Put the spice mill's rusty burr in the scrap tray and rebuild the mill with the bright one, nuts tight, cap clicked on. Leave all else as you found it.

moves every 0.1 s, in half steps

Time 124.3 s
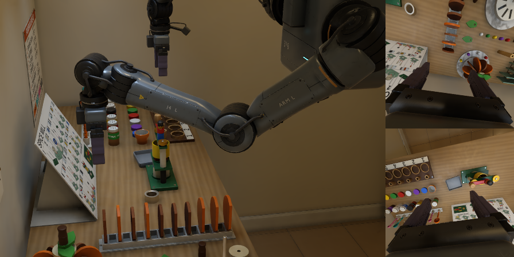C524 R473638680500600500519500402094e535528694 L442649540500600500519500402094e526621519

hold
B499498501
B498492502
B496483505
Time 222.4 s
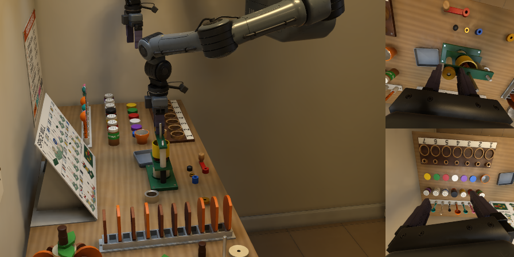C524 R441638769500600500542500409094e497527797 L473682650500600500519500402038e518589599

hold
hold
L498500501500548500500
L498500501500594500500
L501498502500608500500e491466502
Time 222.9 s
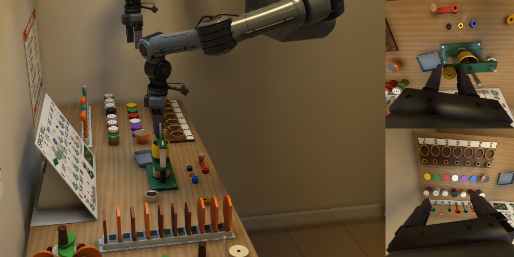C524 R441638770500600500542500409094e497527797 L473682651500600500483500401038e517587599

L502500499500608500500
L499500498500608500500
L501500502500608500500
L501500502500608500500e492464509
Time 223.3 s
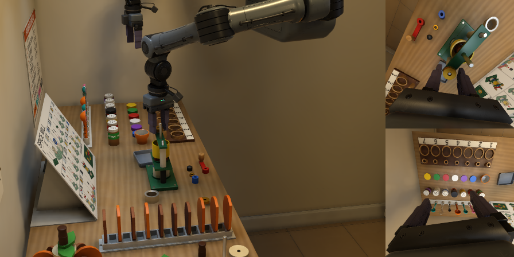C524 R441638769500600500542500409094e497527797 L473682651500600500416500446038e515580600

L500500500500608500500
L499498498500610500500
L500500500500608500500e492464516
L500500500500608500500
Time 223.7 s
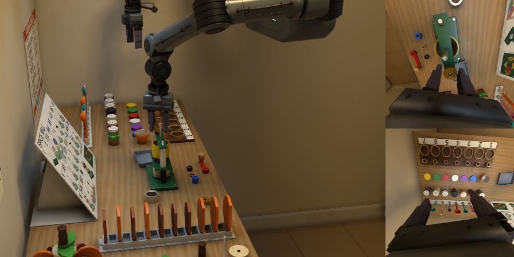C524 R441638769500600500542500409094e497527797 L473682651500600500403500526038e513572603

L500498500498608501500
L500500500500608500500
L500500500500608500500e497484510
Re501504504 L498500501500608500500e500496503
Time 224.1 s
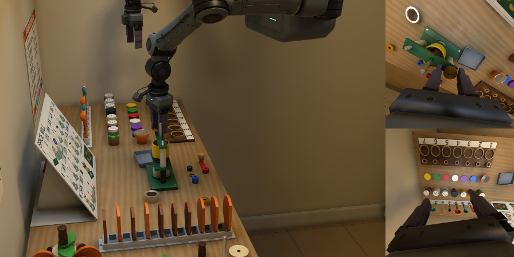C524 R441638770500600500542500409094e497527797 L473682651500600500454500589038e512566607

L500500500500608500500e499502498
L500500500500608500500e500504497
L499498498500608500500e499504496
L500500500500610500500e499502498
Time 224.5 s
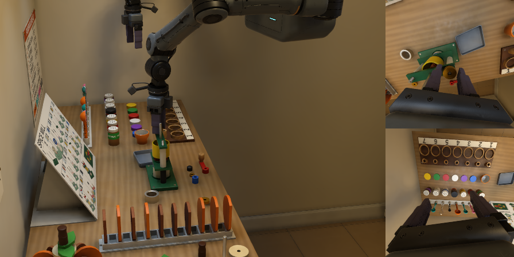C524 R441638770500600500542500409094e498528798 L473682651500600500535500594038e512567606

L500500500500608500500e498498501
L498500501500608500500e500500503
L500500500500610500500e499502498
L500500500500608500500e498498501
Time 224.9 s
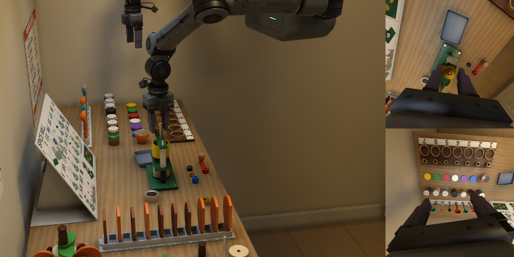C524 R441638770500600500542500409094e497528798 L473682651500600500593500537038e512566607

L502502499500608500500e500496503
L500498500500608500500e500498500
L500500500500602500500
L500500500500564500500
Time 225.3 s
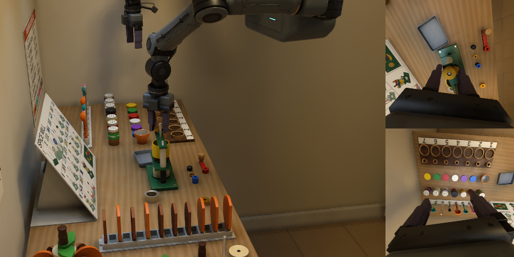C524 R441638769500600500542500409094e497528798 L473682651500600500591500458038e512565608

hold
L500500500500502500500
L501500502500500500462
hold
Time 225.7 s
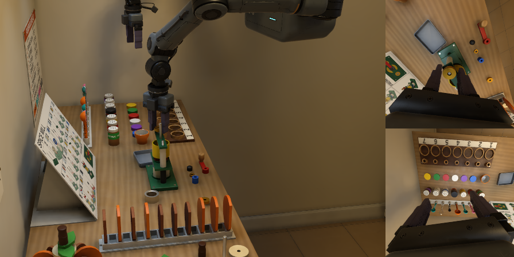C524 R441638769500600500542500409094e498528798 L473682651500600500586500450038e512564608

L500500500
hold
hold
hold
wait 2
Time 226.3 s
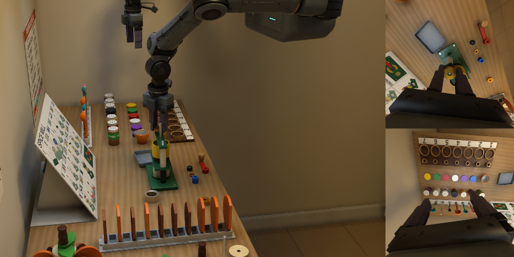C524 R441638770500600500542500409094e498528798 L473682651500600500586500450029e512564608

L502500499500456500500
L502500499500414500500
L502500499500402500500
L502500499500398500500
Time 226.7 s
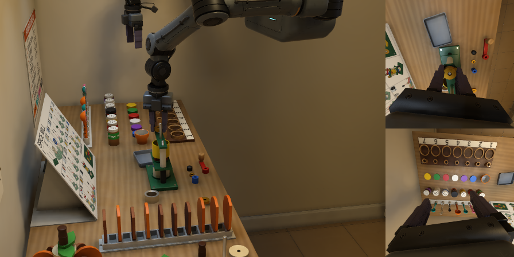C524 R441638770500600500542500409094e498528798 L473682651500600500600500498029e513569605

L502500499500398500500
L502498499500400500500
L502498499500400500500
L502498499500398500500
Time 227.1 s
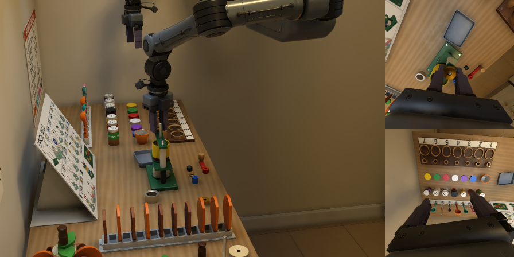C524 R441638770500600500542500409094e498528798 L473682651500600500573500569029e514576602

L502498499500398500500
L502498499500400500500
L502498499501400502500
L502498499500398500500
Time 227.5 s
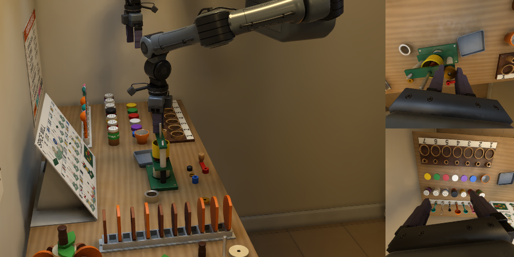C524 R441638770500600500542500409094e498528798 L473681651499600500504500600029e516583599

L503498500500398500500e505514496
L503498500502400499500e504504495
L503496500502400499500e500494497
L503496500500398500500
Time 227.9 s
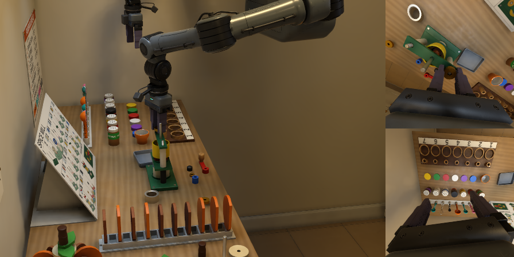C524 R441638770500600500542500409094e498528798 L473681651500600500433500574029e517585599

L503496500500398500500e500500500
L503496500502400499500e499494498
L503496500502400499500e500494497
L503496500500406500500
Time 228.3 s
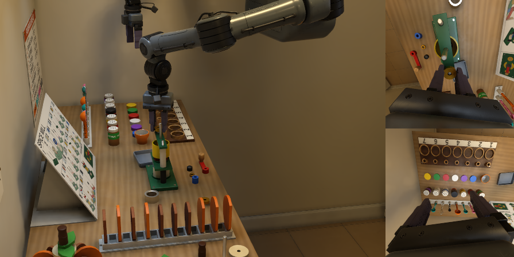C524 R441638770500600500542500409094e497528798 L473681650500600500401500515029e517585599

L501496502500442500500
hold
L500500500500498500500
hold
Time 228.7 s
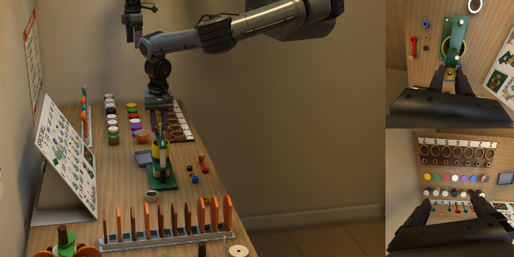C524 R441638769500600500542500409094e497528798 L473681651500600500402500480029e517587599

L500496500
L500486500e496476495
L502470499e492458493
L503452498e493442491
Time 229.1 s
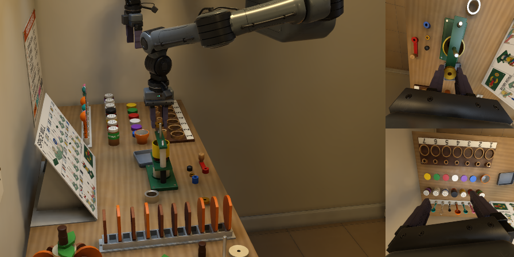C524 R441638770500600500542500409094e498528798 L473676650500600500402500480029e516582598

L507438492e495430486
L521442478e507442467
L537456463e521464446
L554474445e532482430
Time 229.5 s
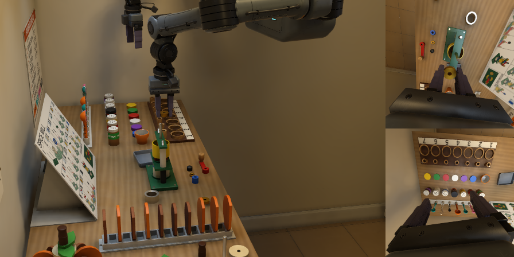C524 R441638770500600500542500409094e497528798 L479665644499600500402499480029e518570591

L565490434e543492421
Re500500500 L572506429e550500418
L569518429e555506421
L570534430e554514433
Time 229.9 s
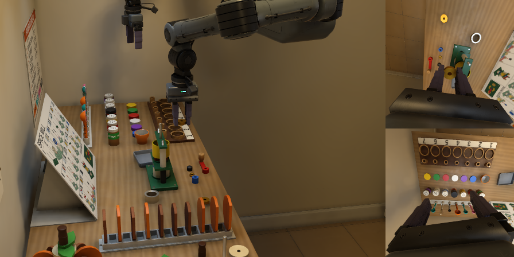C524 R441639770500600500542500409094e498528798 L493667630499600500402499480029e528570573

L564542435
L554560445
L547578453
L536588465500502500500
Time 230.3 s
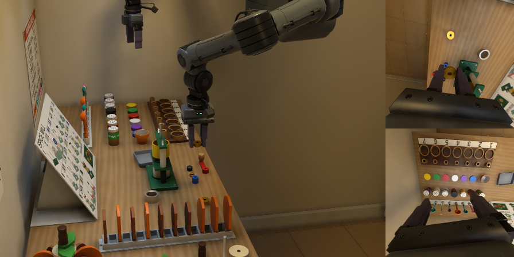C524 R441638769500600500542500409094e498528798 L505680618500600500402500480029e539577562

L523594474
L515598486e508550507
L507600492e499554518
L502600496e497556522
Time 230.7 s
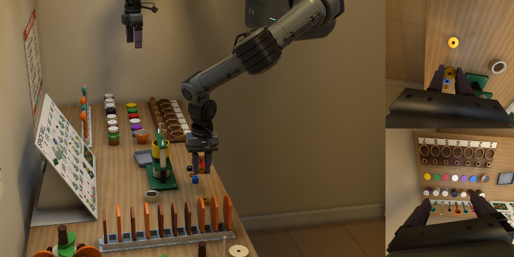C524 R441638769500600500542500409094e498528798 L509702614500600500402500481029e542589564

L502594499e497554525
L500574500
L498552501
L498530501
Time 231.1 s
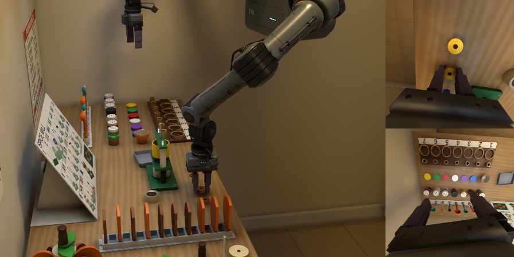C524 R441638770500600500542500409094e498528798 L509720614500600500402500481029e541599569

L500516500500500500513
hold
hold
hold
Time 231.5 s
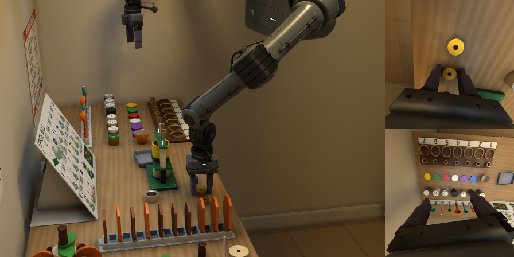C524 R441638770500600500542500409094e498528798 L509721614500600500402500481042e541600570

hold
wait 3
L500484500
L500464500
L499436498
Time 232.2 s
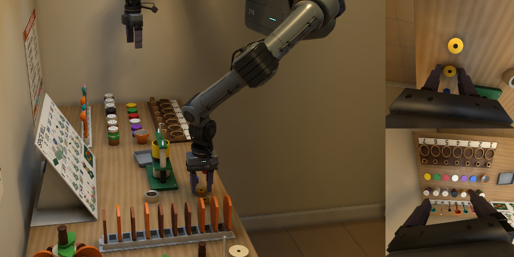C524 R441638770500600500542500409094e498528798 L509717614500600500402500481042e541598568

L500412500e500446474
L500398500e501434472
L498394501e503436475
L495392504e502438480
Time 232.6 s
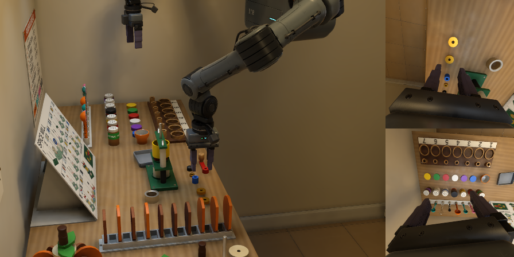C524 R441638769500600500542500409094e498528798 L509695614499600500402499481042e542585562

L487394510e496438488
L475398517e484442502
L462404527e472446516
L447416539
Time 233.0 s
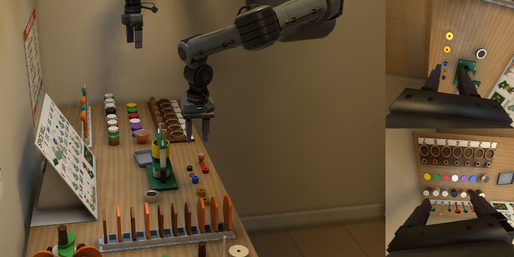C524 R441638769500600500542500409094e498528798 L504672618499600500402499481042e539572562

L436432548e447450546
L425452556e439450562
L419468558e440466572
L421486559
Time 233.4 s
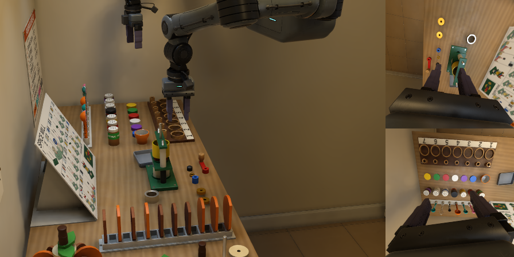C524 R441638769500600500542500409094e497528798 L488661629500600500402500481042e527562575

L428502554
L450530536
L470552521
L486568508
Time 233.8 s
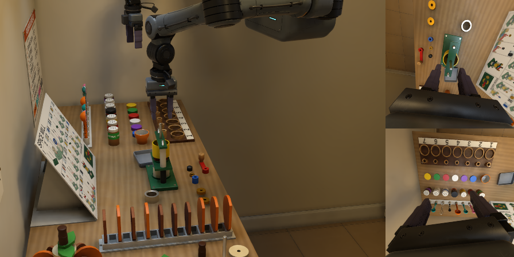C524 R441638770500600500542500409094e497528798 L476666638500600500402500481042e519567588

L495574504
L500572500
L500564500
L500544500
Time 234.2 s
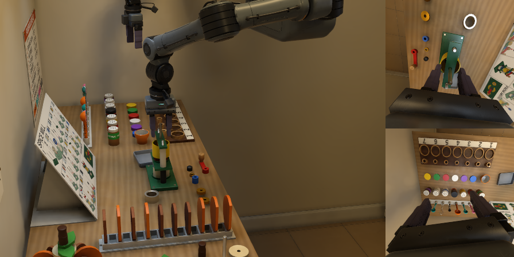C524 R441638770500600500542500409094e497528798 L475682638500600500402500481042e518577591

L502522499
L499508498
hold
hold
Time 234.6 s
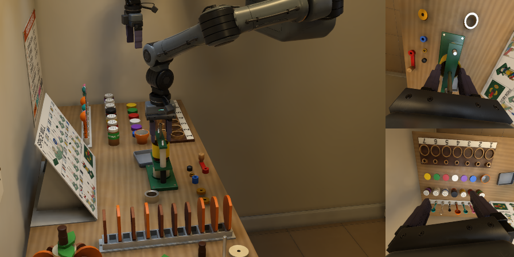C524 R441638770500600500542500409094e497528798 L475685638500600500402500481042e518579592

L501498502500500500460
L500498500500500500460
L500500500500500500460
hold
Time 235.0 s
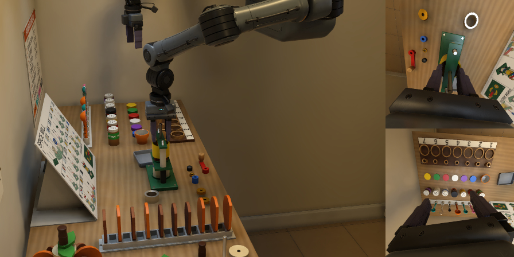C524 R441638769500600500542500409094e497528798 L475685638500600500402500481029e518579592

L500500500500500500464
hold
hold
hold
L500484500
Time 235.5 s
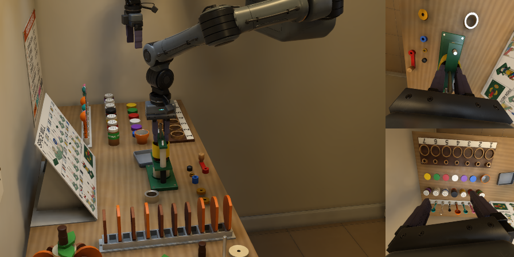C524 R441638770500600500542500409094e497528798 L475685638500600500402500481025e518579592

L500466500
L500450500
L500438500
L500432500
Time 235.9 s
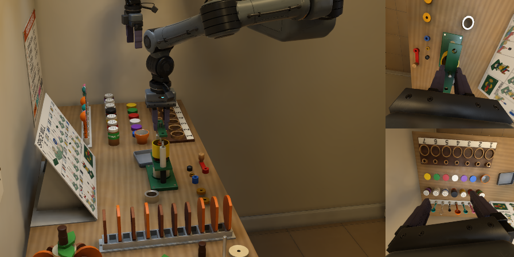C524 R441638770500600500542500409094e497528798 L475673638500600500402500481025e519573589

L502434499
L510440497e504444489
L525450493e509444483
L551470488e520468467
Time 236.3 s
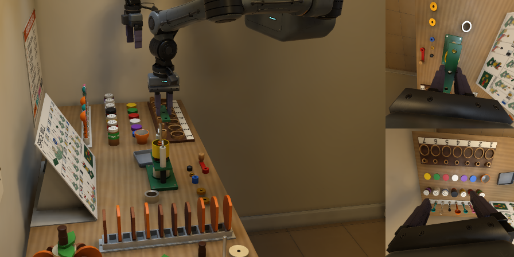C524 R441638770500600500542500409094e497528798 L478661638499600500402499481025e520562586

L576490481
L591506477
L598520477
L597538478
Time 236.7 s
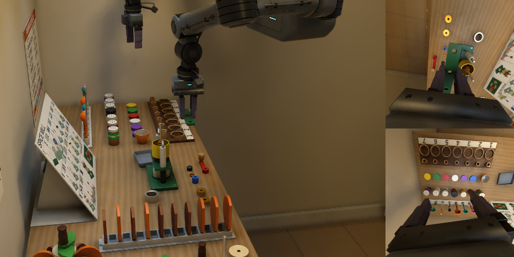C524 R441638769500600500542500409094e497528798 L500663632499600500402499481025e528563574

L590552478
L576568481
L562584485
L543596490
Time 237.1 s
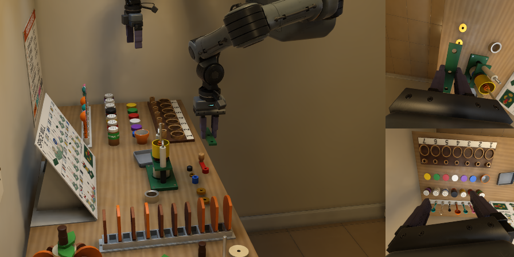C524 R441638769500600500542500409094e497528798 L514677629500600500402500481025e534573567

L528602494
L515604496
L506604498
L502604499e503562520
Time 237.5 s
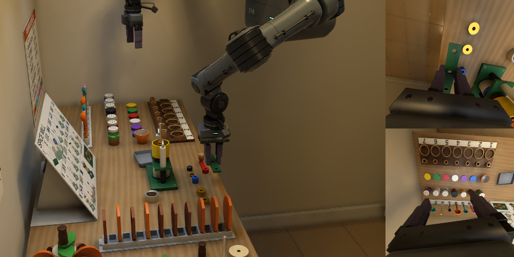C524 R441638770500600500542500409094e497528798 L519703628500600500402500481025e536589569

L500600500e501558524
L498580501e503546520
L500556500e504534518
L499534498e503520510
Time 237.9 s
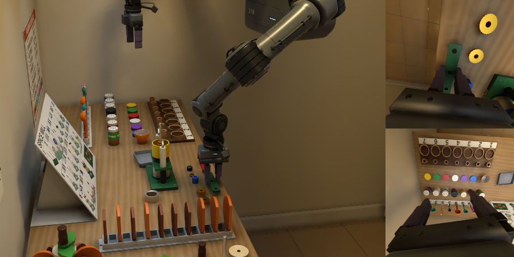C524 R441638770500600500542500409094e498528798 L519719628500600500402500481025e537600574

L500518500500500500517e501510504
L500506500
hold
hold
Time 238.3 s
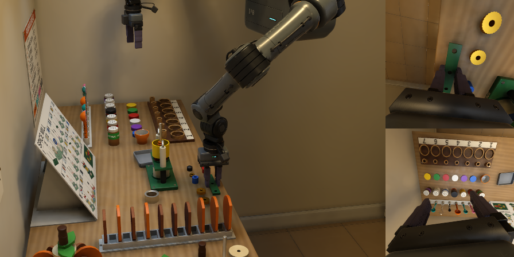C524 R441638770500600500542500409094e498528798 L519721628500600500402500481026e537601575

hold
hold
hold
hold
L500486500
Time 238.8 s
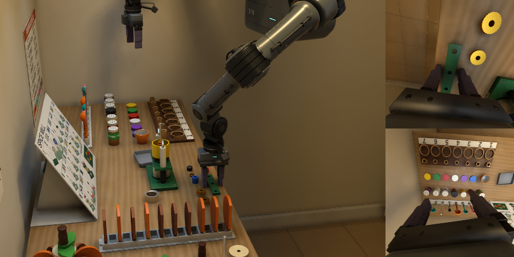C524 R441638770500600500542500409094e498528798 L519721628500600500402500481042e537601575

L500466500
L500438500
L501414502e496446475
L500400500e495436474
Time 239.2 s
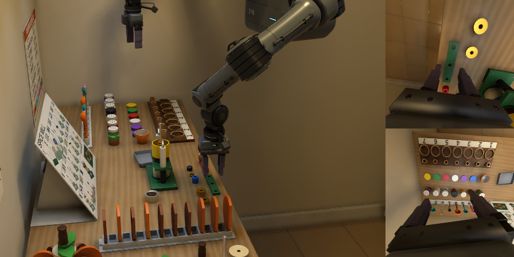C524 R441638770500600500542500409094e498528798 L519708628500600500402500481042e537593571

L497396500500500500500e497436477
L494394502e495432481
L485396504
L472400506
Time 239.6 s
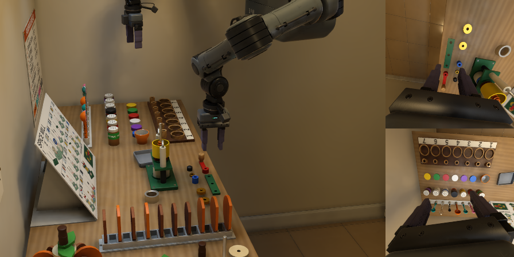C524 R441638769500600500542500409094e497528798 L517687628499600500402499481042e536579566

L457406510499500498530
L441418515
L426430519
L415446521e467462536
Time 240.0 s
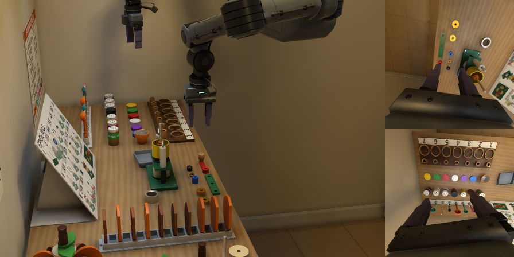C524 R441638770500600500542500409094e497528798 L504666631500600499402500481052e531567570

L407464524e461468548
L401480526e459478555
L404492524e461476558
L424512519e468488553
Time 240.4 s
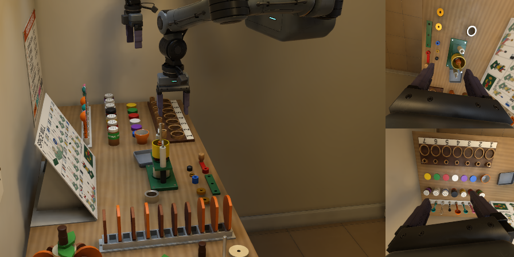C524 R441638770500600500542500409094e497528798 L483660636500600500402500481072e522561582

L445532515501500502500e476510541
L471554508
L488570501
L499578498e494556512
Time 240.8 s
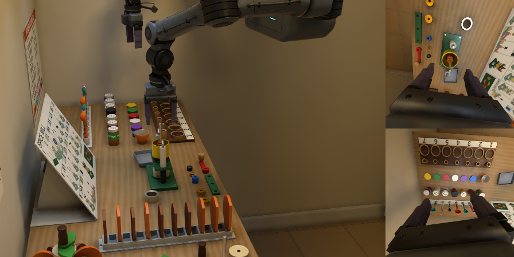C524 R441638769500600500542500409094e497528798 L475671638500600500402500481072e518567590

L500574500e497554512
L500570500e500550510
L500562500
L502542499
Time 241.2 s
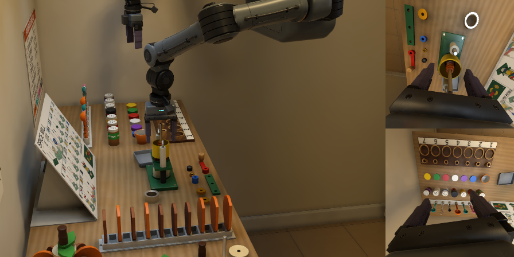C524 R441638770500600500542500409094e498528798 L475685638500600500402500481072e518578592

L500520500
L497508500
L500502500
hold
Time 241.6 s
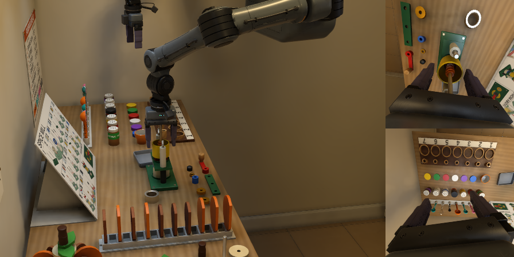C524 R441638770500600500542500409094e498528798 L475690638500600500402500481072e518580593

L500500500500500500460
L500500500500500500460
L500500500500500500460
hold
hold
